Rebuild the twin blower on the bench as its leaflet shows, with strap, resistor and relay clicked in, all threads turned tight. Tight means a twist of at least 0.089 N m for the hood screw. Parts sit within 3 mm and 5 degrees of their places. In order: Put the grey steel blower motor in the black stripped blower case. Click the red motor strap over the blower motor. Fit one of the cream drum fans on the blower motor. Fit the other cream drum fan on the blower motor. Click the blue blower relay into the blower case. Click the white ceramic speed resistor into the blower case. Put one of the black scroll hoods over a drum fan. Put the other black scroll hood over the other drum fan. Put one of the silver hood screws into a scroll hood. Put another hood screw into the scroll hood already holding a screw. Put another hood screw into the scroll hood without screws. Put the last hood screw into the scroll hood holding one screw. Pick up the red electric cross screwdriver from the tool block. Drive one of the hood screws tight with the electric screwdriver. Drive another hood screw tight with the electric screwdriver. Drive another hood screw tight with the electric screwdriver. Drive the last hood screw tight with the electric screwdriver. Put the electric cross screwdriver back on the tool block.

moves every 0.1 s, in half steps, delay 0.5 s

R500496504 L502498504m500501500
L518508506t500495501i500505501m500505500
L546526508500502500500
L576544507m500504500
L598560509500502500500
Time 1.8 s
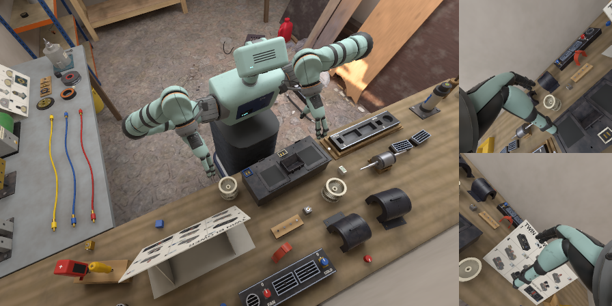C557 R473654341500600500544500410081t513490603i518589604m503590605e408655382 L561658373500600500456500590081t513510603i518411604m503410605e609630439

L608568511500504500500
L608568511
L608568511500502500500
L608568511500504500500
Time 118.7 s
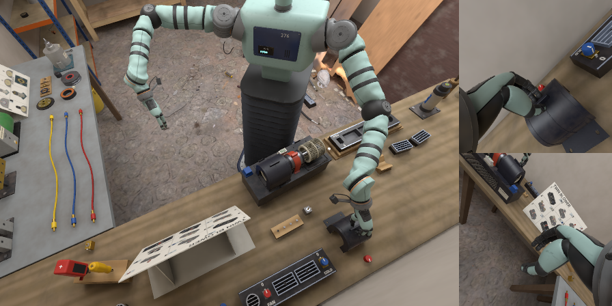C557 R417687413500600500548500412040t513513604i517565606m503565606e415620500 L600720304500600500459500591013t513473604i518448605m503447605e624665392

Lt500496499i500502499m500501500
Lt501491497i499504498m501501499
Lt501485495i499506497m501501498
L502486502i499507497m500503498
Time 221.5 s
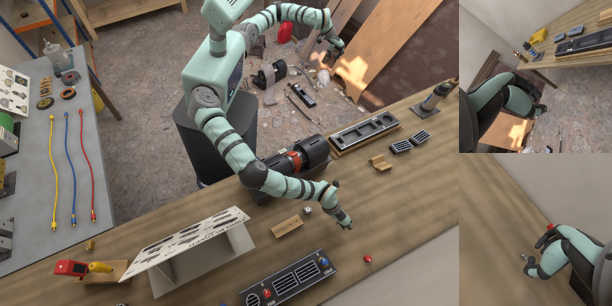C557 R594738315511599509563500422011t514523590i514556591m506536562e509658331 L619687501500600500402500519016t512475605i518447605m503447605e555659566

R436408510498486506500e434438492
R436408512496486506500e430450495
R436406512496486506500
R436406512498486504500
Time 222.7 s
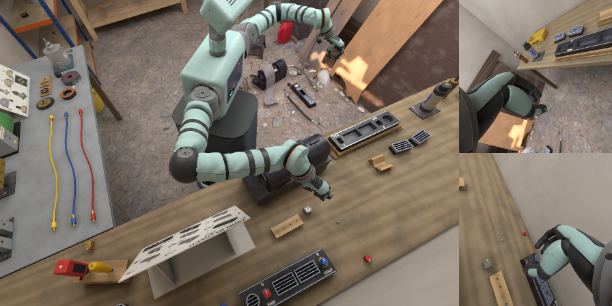C557 R557677323502600501583499444011t514523590i514556591m506536562e461626323 L619687501500600500402500519016t512475605i518447605m503447605e555659566

hold
hold
B500502496
B501504489
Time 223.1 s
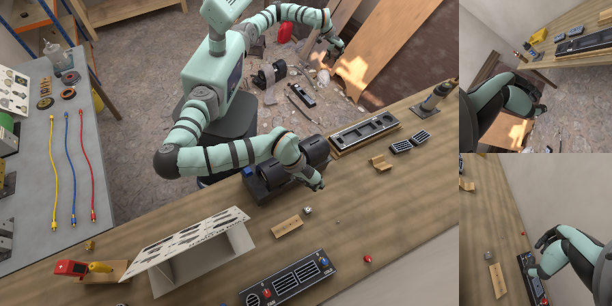C557 R550668324500600500585500448011t514523590i514556591m506536562e456625324 L619687501500600500402500519016t512475605i518447605m503447605e555659566

B503507481
B504511472
B504514464
B505516457
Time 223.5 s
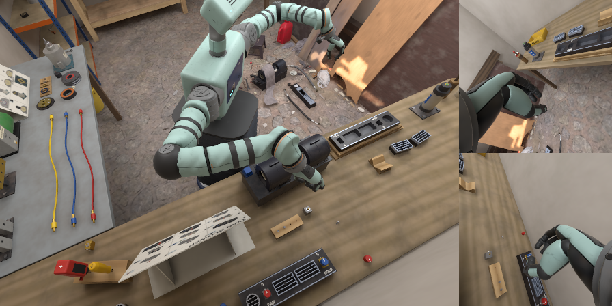C557 R550668324500600500585500448011t514523590i514556591m506536562e456625325 L619687501500600500402500520016t512475605i518447605m503447605e556659566

B506518450
B507521444
B508523438
B509525432
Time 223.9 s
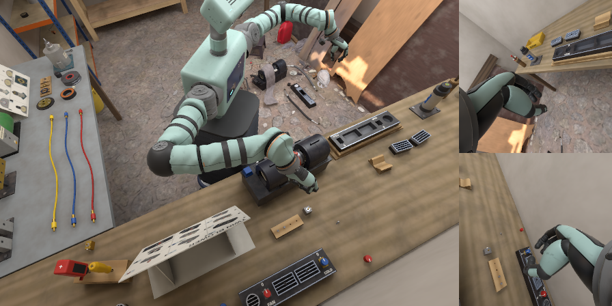C557 R545668322500600501582500443011t514523590i514556591m506536562e451625328 L623686495500600500403500525016t512475605i518447605m503447605e564659564

B509527428
B510528425
B511529422
B511530419
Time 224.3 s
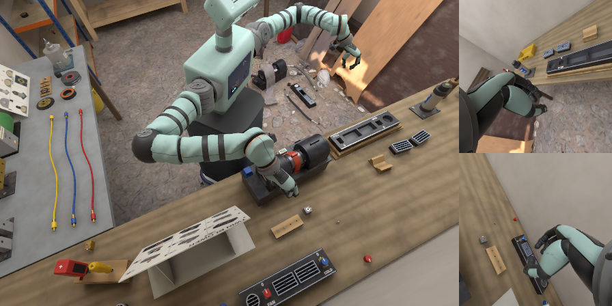C557 R530668320500600500573500432011t514523590i514556591m506536562e438625340 L633686479500600500408500539016t512475605i518447605m503447605e584659556

B511530418
B511530418
B511530419
B510530420
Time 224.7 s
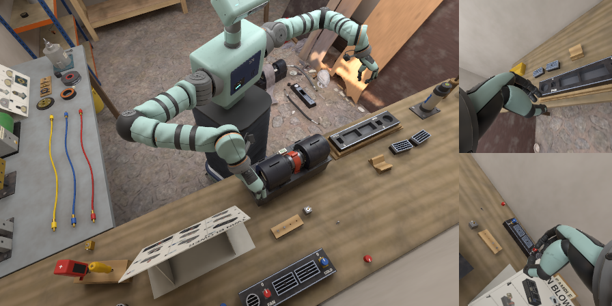C557 R507668320500600500556500417011t514523590i514556591m506536562e422625359 L643687453500600500419500558016t512475605i518447605m503447605e612659539

B510529422
B510527426
B509526430
B509525433
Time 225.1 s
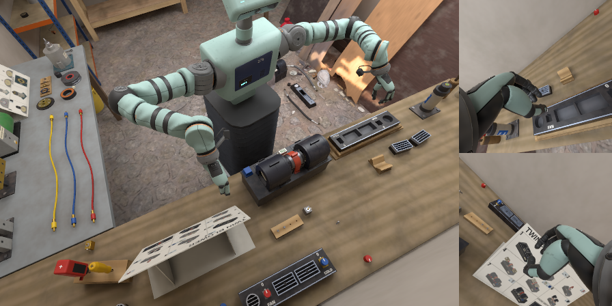C557 R483668327500600500534500406011t514523590i514556591m506536562e410625386 L647687422500600500436500576016t512475605i518447605m503447605e638659513

B508523438
B507520445
B506518452
B505516458
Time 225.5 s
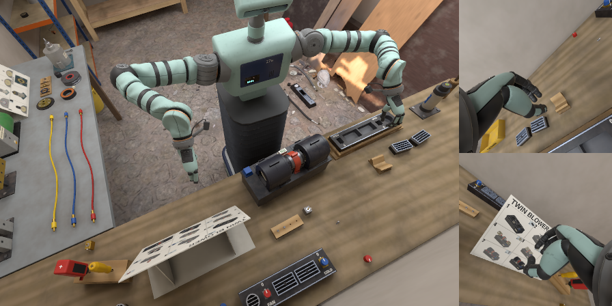C557 R459668340500600500508500400011t514523590i514556591m506536562e404625419 L643687389500600500458500591016t512475605i518447605m503447605e659659475

B504513466
B503509474
B502507482
B501504490
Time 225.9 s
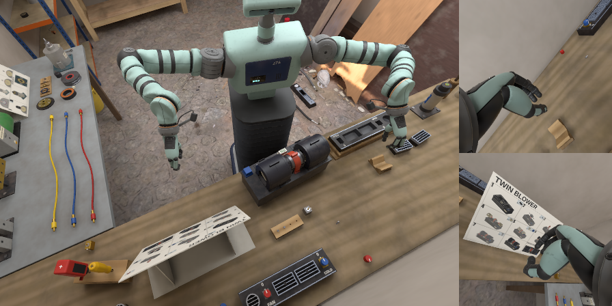C557 R447668351500600500492500400011t514523590i514556591m506536562e405625435 L636687369500600500473500596016t512475605i518447605m503447605e665659455

hold
hold
hold
hold
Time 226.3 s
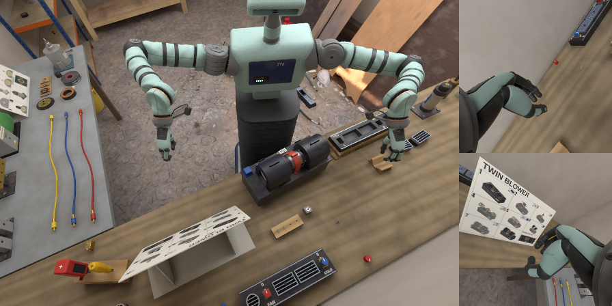C557 R439668360500600500480500402011t514523590i514556591m506536562e408625449 L629687357500600500485500599016t512475605i518447605m503447605e669659438

hold
hold
Lt500503500i500495501m500502499
Lt500513502i499484503m501511490
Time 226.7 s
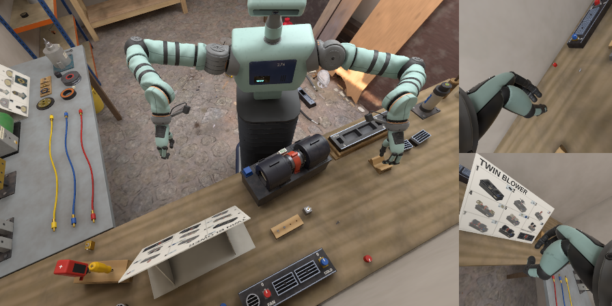C557 R438668361500600500479500402011t514523590i514556591m506536562e408625450 L628687355500600500486500599016t512475605i518447605m503447605e669659437

Lt500525501i497473501m501515475
Lt501530498i496471497m502514465
Lt500524497i496480496m501506472
Lt500514497m501500484
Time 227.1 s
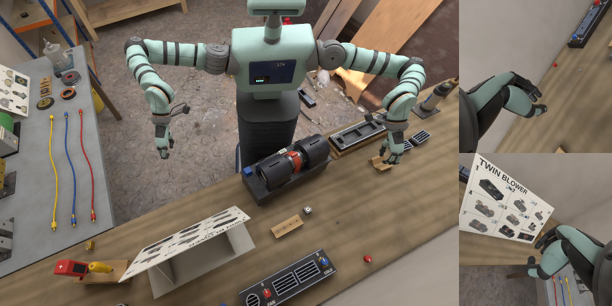C557 R438668361500600500479501402011t514523590i514556591m506536562e408625450 L628687355500600500486500599016t512475605i518447605m503447605e669659437

Lm500500493
Lm500500496
L498500500t500494501i500502500
L488518488496494508500t500488501i499507501
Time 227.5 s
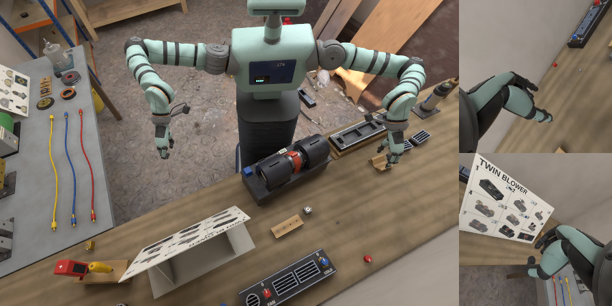C557 R438668361500600500479500402011t514523590i514556591m506536562e408625450 L628687356500600500486500599042t513497606i515421607m504463580e669659437

L478540472492488516500t500487501i500512501
L468558456490482522500t500488500i500515501
L462570448488478524500t500488500i500514500
L458576446486478526500t500487500i500513500
